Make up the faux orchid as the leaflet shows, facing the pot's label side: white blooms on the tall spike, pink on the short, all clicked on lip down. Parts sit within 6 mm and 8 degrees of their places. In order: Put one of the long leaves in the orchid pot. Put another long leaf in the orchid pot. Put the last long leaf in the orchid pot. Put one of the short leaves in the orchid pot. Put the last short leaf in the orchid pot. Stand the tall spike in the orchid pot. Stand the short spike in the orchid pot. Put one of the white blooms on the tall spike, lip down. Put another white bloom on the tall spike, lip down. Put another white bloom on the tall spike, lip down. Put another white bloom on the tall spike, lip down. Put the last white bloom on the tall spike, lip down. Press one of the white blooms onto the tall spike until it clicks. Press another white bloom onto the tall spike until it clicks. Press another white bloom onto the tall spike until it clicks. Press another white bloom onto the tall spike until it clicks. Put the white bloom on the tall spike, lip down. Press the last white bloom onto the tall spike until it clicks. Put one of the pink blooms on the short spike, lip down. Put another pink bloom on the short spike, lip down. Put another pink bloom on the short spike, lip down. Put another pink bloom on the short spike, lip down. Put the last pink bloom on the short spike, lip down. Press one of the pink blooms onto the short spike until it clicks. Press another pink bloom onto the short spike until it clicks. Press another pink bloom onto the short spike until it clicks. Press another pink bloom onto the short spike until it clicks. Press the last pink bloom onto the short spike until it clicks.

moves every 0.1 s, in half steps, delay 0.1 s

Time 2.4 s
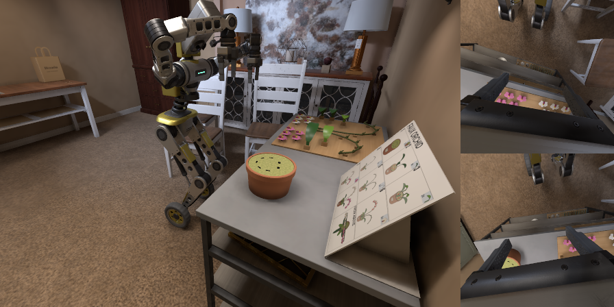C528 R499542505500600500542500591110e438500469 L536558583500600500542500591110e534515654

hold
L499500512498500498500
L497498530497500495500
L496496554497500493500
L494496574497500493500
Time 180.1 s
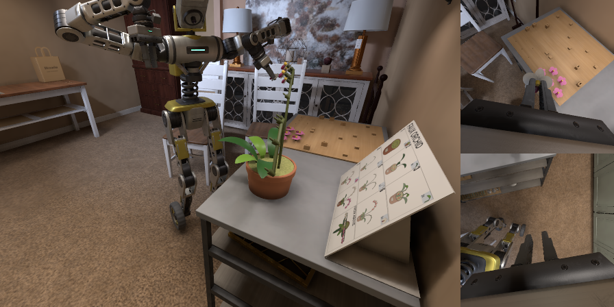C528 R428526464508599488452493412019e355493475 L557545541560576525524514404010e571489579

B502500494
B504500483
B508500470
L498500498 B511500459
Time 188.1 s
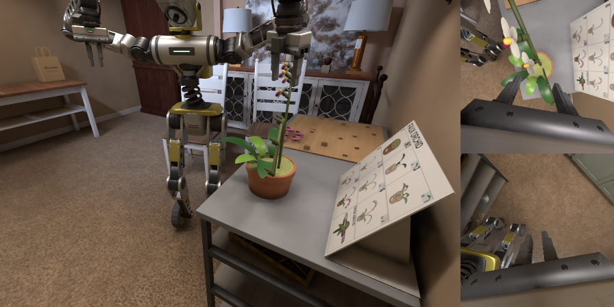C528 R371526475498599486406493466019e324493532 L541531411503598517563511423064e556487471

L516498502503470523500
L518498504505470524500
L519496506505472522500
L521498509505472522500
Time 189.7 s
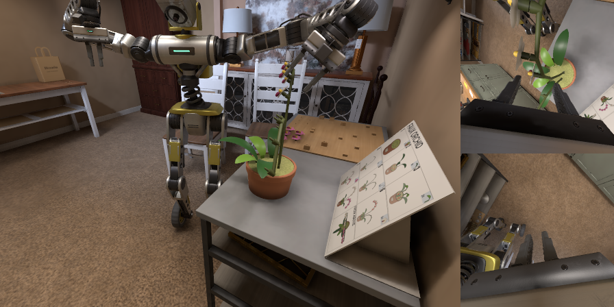C528 R371526475498599486406493466019e324493532 L550532418446581523578558475064e564497475

hold
L491516504
L480530506500500502500
L475538509
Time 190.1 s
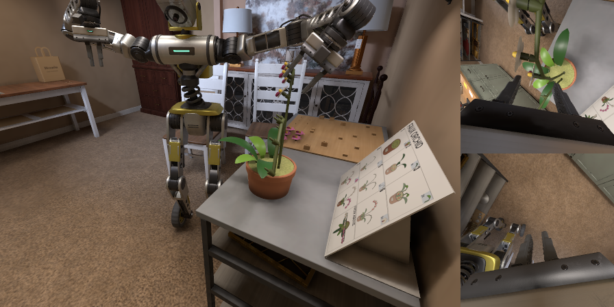C528 R371526475498599486406493466019e324493532 L548535419446581522577558475064e566498477

L475538509
L479532510
L484522507500500500460
L489512504500500500460
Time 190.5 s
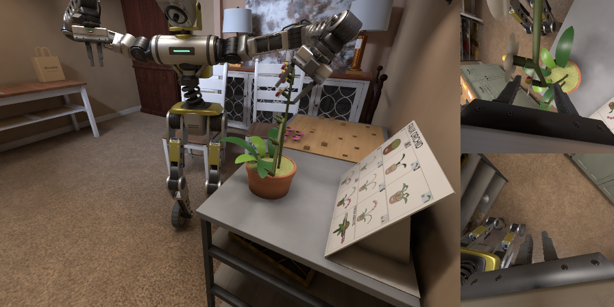C528 R371526475498599486406493466019e324493532 L543542421446581522577558475045e568501480

L494506501500500500460
L496506501500500500460
L498506500502500502460
L500508500502502502460
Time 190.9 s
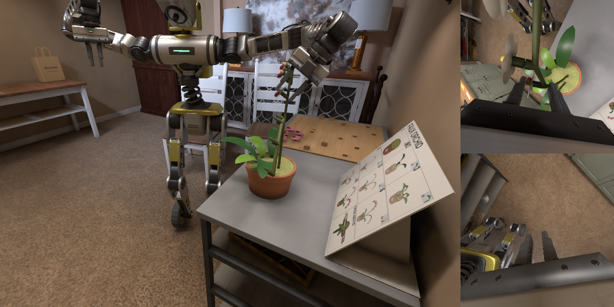C528 R371526475498599486406493466019e324493532 L543542421447582522578557475044e569501481

hold
hold
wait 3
L498508500502500502520
hold
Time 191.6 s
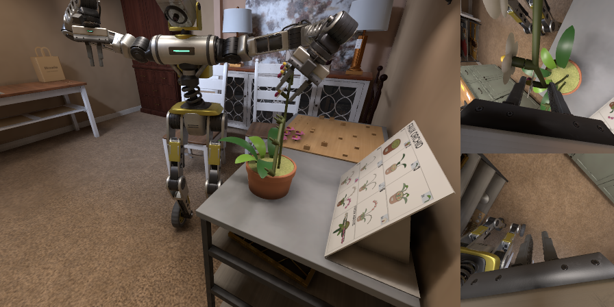C528 R371526475498599486406493466019e324493532 L543542421447582522578557474044e568501480

hold
L500498502
hold
hold
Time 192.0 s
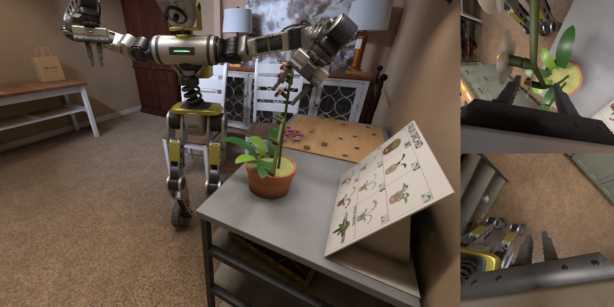C528 R371526475498599486406493466019e324493532 L543543421446581523577558475064e569501480

hold
L513480495
L525460489
L528444477498502502500
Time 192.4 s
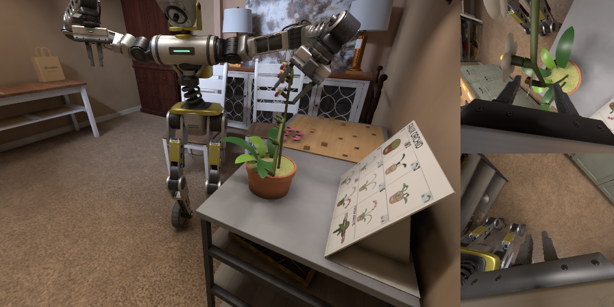C528 R371526475498599486406493466019e324493532 L545538420446581522577558475064e567500479

L519438469495506503500
L478444460490514506500
L434458456486518507500
L409470467482522508500
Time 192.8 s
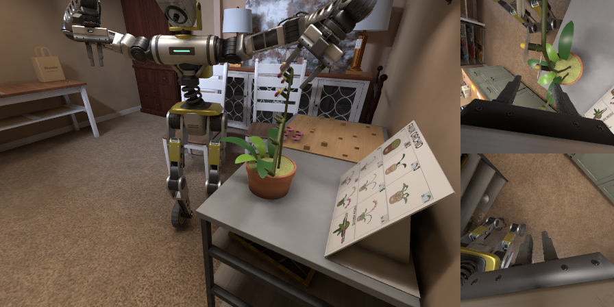C528 R371526475498599486406493466019e324493532 L541527412445580522572559464064e559495470

L401476486481528510500e489484495
L404476507483530513500
L409470521485530513500
L419462531487532513500
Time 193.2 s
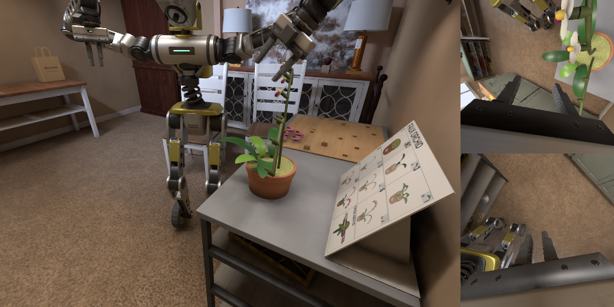C528 R371526475498599486406493466019e324493532 L521521412443579524557559443064e558492470

L423454540489532514500
L427444549491532514500
L435438553493530513500
L448438550493524511500
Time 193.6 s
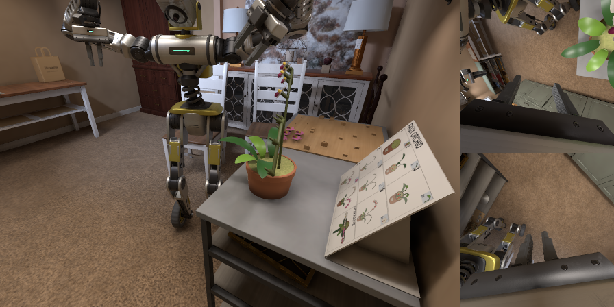C528 R371526475498599486406493466019e324493532 L506510422442575532536558427064e558489471

L458446542496518507500
L472458533499512506500
L483472521
L494486509
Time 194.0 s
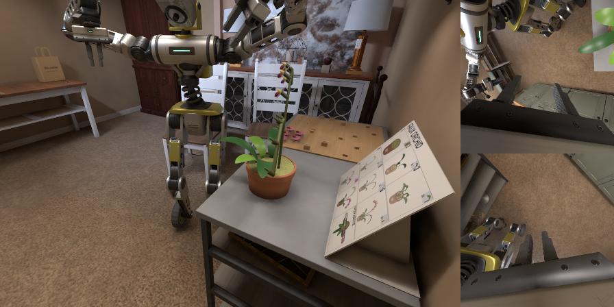C528 R371526475498599486406493466019e324493532 L499501429442574536527558423064e557487472

L497494503
L498500500500502500500
L500500500
hold
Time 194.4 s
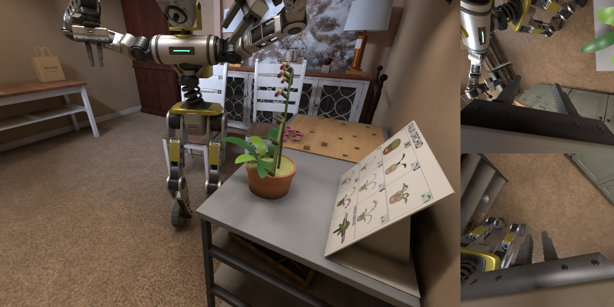C528 R371526475498599486406493466019e324493532 L499500430443574536526558423064e557486471

hold
hold
B500500496
B500500484
B500500467
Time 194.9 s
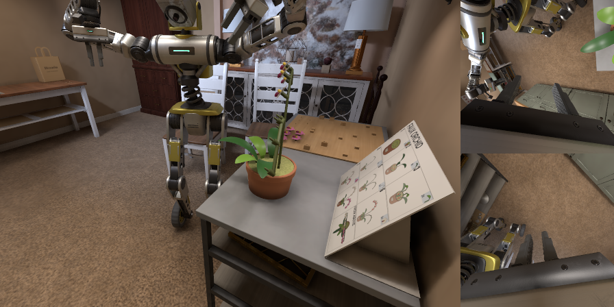C528 R370526478497599486405493469019e324493535 L496500428444573538524558422064e556487470

R498500502 L496500499 B500500452
B500500440
B500500433
L498500500 B500500431
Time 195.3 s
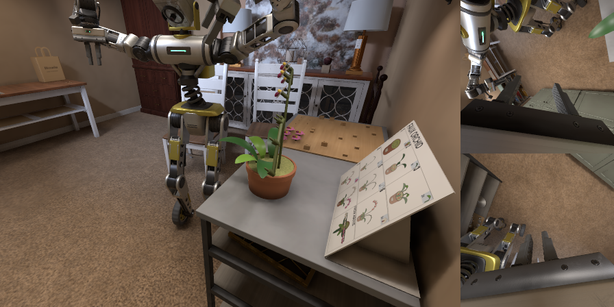C528 R361526491495599486402493484019e325493556 L478500423450574546512558420064e542486453

B500500435
B500500444
L502500500 B500500457
B500500473
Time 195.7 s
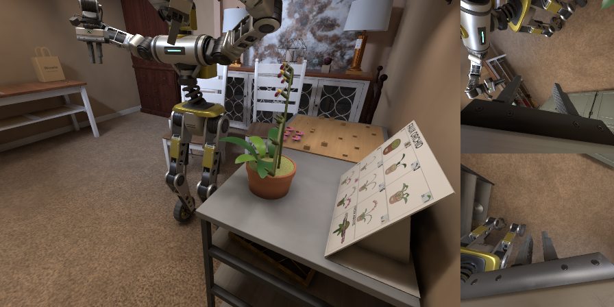C528 R354526508493599487400493500019e330493577 L457500421459574554498558419064e526486439

B501500489
R500500498 L504500499 B508500499
B519500501
R499502496 B533500500
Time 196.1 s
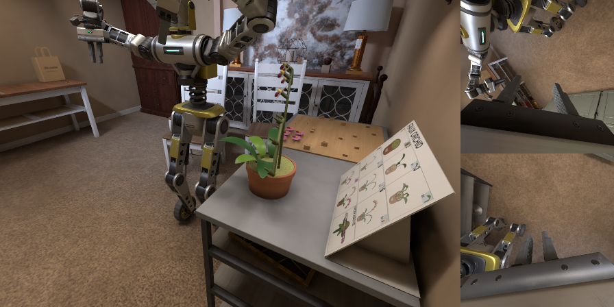C528 R351526505492599487400493502019e329493577 L453500416460574554496558419064e523486435

B545500500
B554500500
B560500500
B563500500
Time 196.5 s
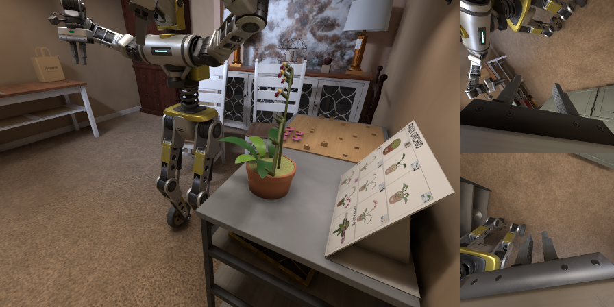C528 R341526488492599488400493502019e318493558 L443500399460574554497558419064e512486416

B564500500
B561500500
B555500500
B547500500
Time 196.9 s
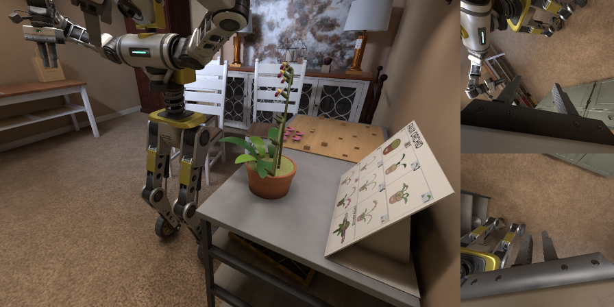C528 R327527465493599488400493502019e304493535 L429500376460574555497558419064e499486394

B537500500
B524500500
B511500500
B502500503
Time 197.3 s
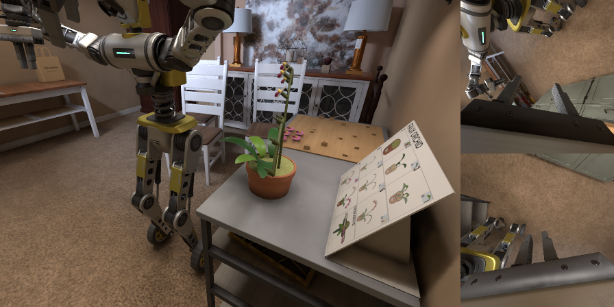C528 R321527455493599488400493502019e298493525 L423500366460573555497558419064e493486384

B499500509
B499500518
B500500526
R500500498 B501500534
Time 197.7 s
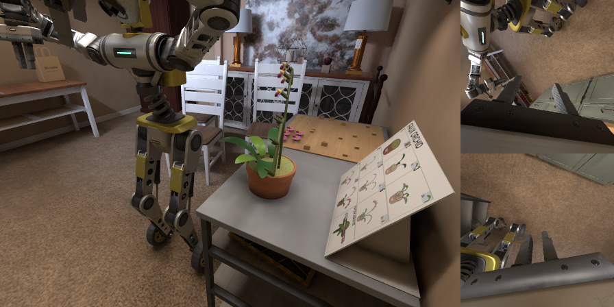C528 R323527451493599487400493497019e297493520 L429500367457574553500558419064e498486388

L502500500 B501500541
R500500498 B501500548
L502500500 B500500554
B500500560
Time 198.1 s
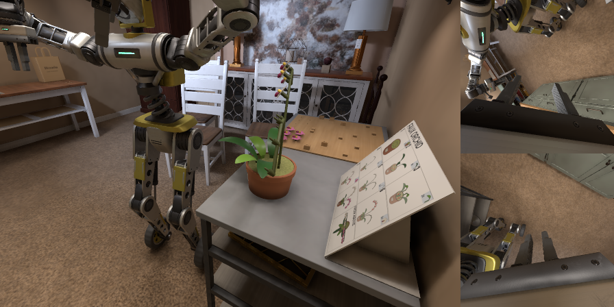C528 R329526437495599487402493484019e293493502 L446500369450574546512558420064e511487399

B500500566
B500500571
R500500498 B500500575
L502500500 B500500578
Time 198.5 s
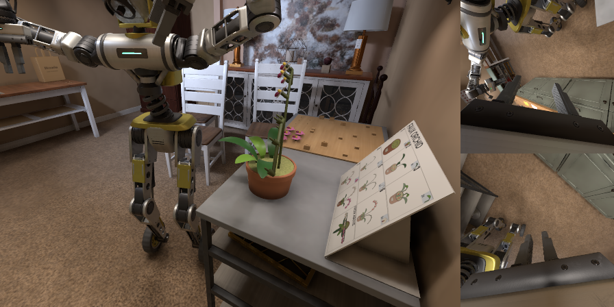C528 R341526419498599486407493464019e292492475 L469500377442574535528558424064e526487420

B500500581
L500500500500498500500 B500500583
L500500500 B500500585
B500500585
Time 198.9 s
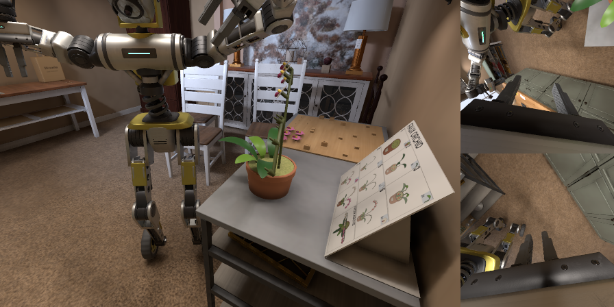C528 R359526402501599486419493442019e299492444 L494500392435574519546558433064e539487448

B500500584
B500500583
B500500581
B500500579
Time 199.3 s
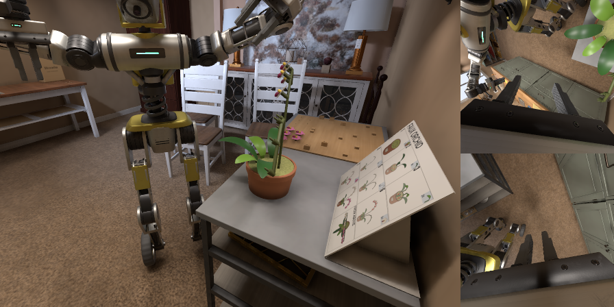C528 R382526389505599487436493424019e313492415 L515500413432574502561558447064e545487479

B500500575
B500500571
B500500566
B500500561
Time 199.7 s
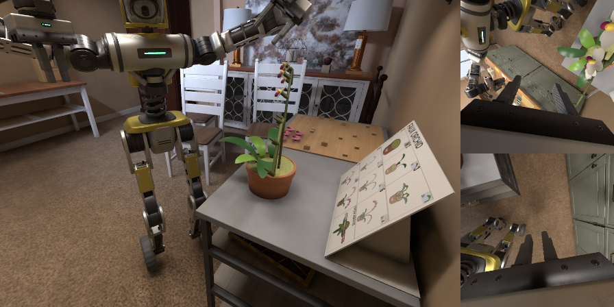C528 R403526383507599488453493412019e330492394 L528500435433574488571558461064e543487505

B500500555
L498500500 B500500548
B500500541
R498500502 B500500534
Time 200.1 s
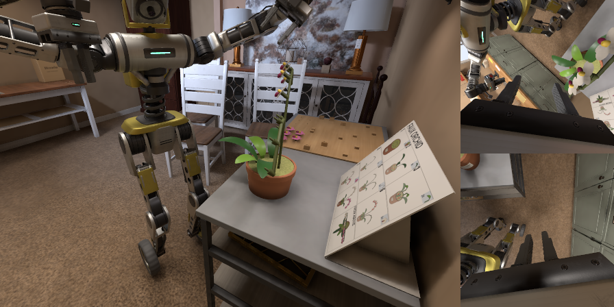C528 R418526382509599489467493406019e344492382 L534500452436574478576558472064e539487523

L500500498500502500500 B500500526
B500500518
R498500498 L498500498 B500500510
hold
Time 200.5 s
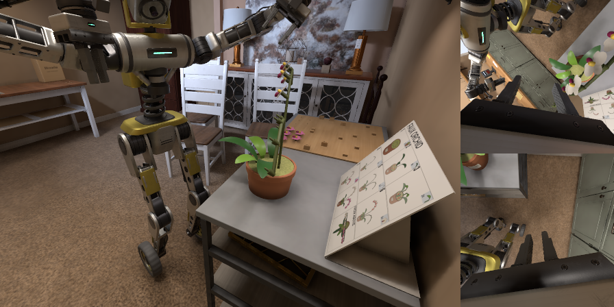C528 R424526382510599490472493404019e350493377 L536500458437573475578558476064e537487530

hold
hold
hold
L505494503493496503500
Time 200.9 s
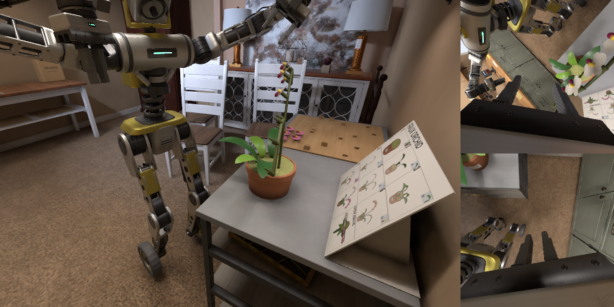C528 R424526382510599490472493404019e350493377 L536500458437574475578558476064e537487530

L513488505485494505500
L528494494480490508500
L543506475479490510500
L554526453
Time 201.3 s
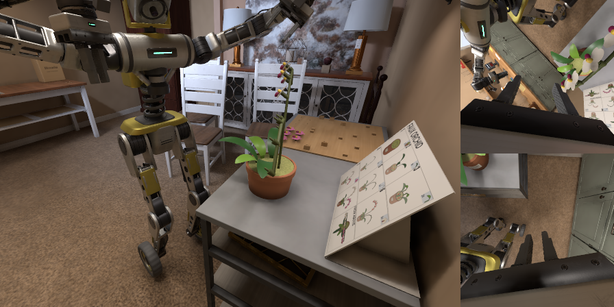C528 R424526382510599490472493404019e350493377 L543500455435565461576559473064e537489531

L556546435502502498500
L551558429513506495500
L544562432516506493500
L534562440516506493500
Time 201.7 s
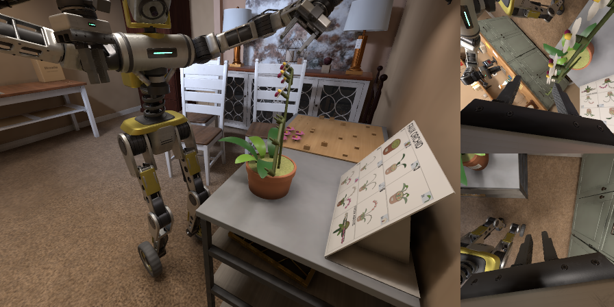C528 R424526382510599490472493404019e350493377 L552510442435569468576559474064e539490511

L521556451514506493500
L508542465
L500530480505502497500
L498516491
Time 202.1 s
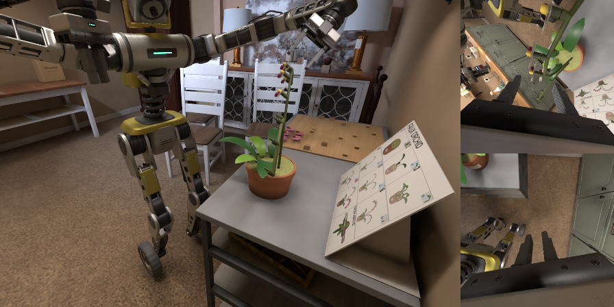C528 R424526382510599490472493404019e350493377 L555519434437573474577559476064e538493497

hold
hold
hold
L487512495500500498500
L474526490498502498500
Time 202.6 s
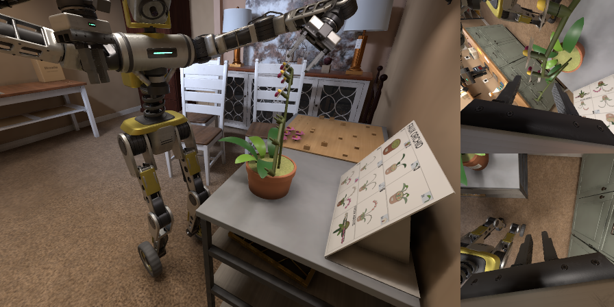C528 R424526382510599490472493404019e350493377 L554520434437573475578558476064e539493498

L468534489498502498500
L468536487
L474530490
L483520494500500500460
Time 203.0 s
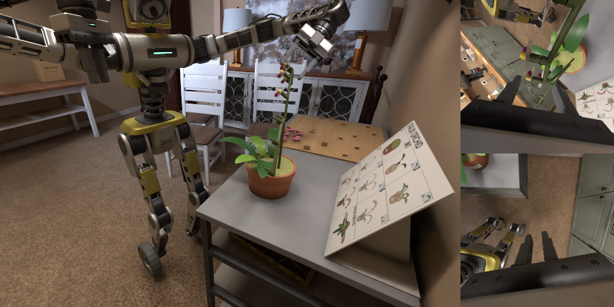C528 R424526382510599490472493404019e350493377 L547528431438574475578557475064e540495504

L493510496500500500460
L498506498500500500460
L498504498500500500460
L498504498502502502460
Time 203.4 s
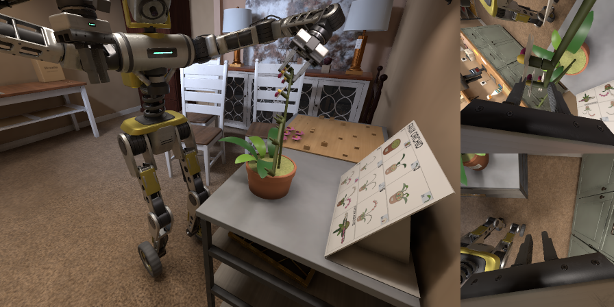C528 R424526382510599490472493404019e350493377 L546529431438575475579556475044e540495504

L498506498502502502460
L498506500
hold
hold
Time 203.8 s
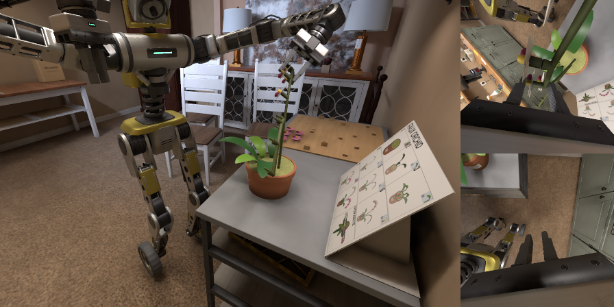C528 R424526382510599490472493404019e350493377 L546529431438575475579556474044e540495504

hold
hold
hold
L498506500502500502520
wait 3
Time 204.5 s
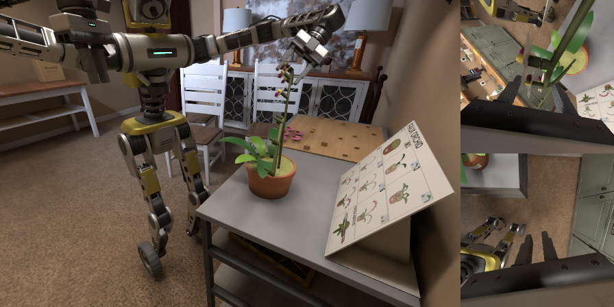C528 R424526382510599490472493404019e350493377 L546530431438574475578557475064e540496504

L500498500
hold
hold
L502498500
L513484505
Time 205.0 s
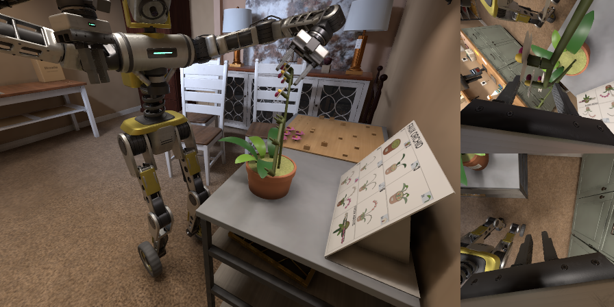C528 R424526382510599490472493404019e350493377 L546530431438574475578557475064e540496504

L524468512498500500500
L533454518496498501500
L536446522491494502500
L531442536485488505500
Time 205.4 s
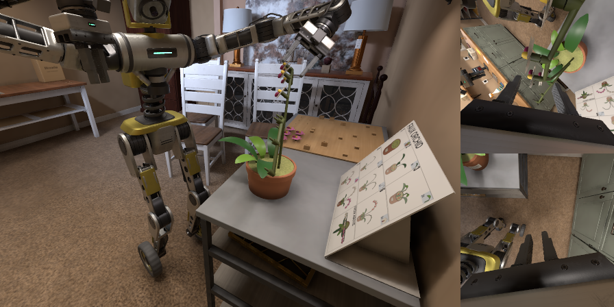C528 R424526382510599490472493404019e350493377 L553521434437573472578557475064e539493502

L523448552476482507500
L520466566474480508500e504504610
L521486572474480508500
L517506563478484507500
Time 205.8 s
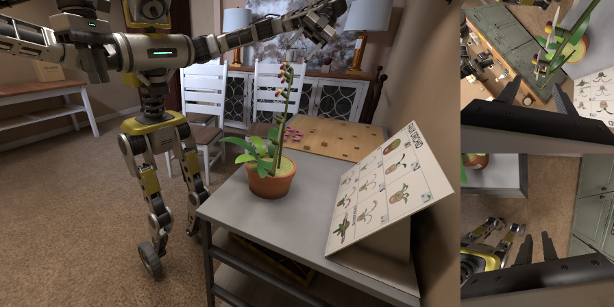C528 R424526382510599490472493404019e350493377 L557513447439562451578557475064e540494523

L511520550482486506500
L502524527487490505500
L494518507491494504500
L494510499496498501500
